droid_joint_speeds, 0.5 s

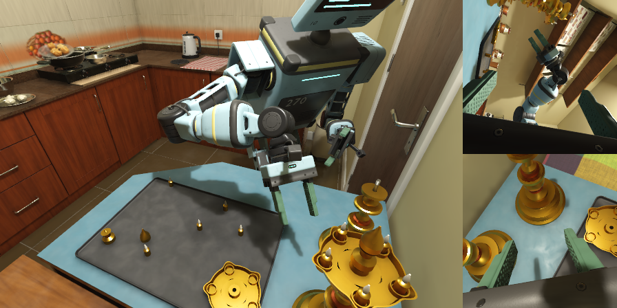R joints 88 66 -51 115 -126 76 48, 583 -369 176, 64 -4 -77, -7 -100 -1, 64. L joints 9 10 -31 130 -102 24 -154, 348 -37 122, 53 -82 21, 2 26 97, 110. Torso joints 380. Base. Camera 858 -633 578, -77 31 -56, 38 93 -1

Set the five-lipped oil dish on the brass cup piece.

[-0.30, 0.23, 0.01, -0.47, 0.17, -0.63, -0.47, 0.42, 0.00, 0.00, 0.00, 0.00, 0.00, 0.00, 0.00, 0.00, 0.000, 0.000, 0.000, 0.000]
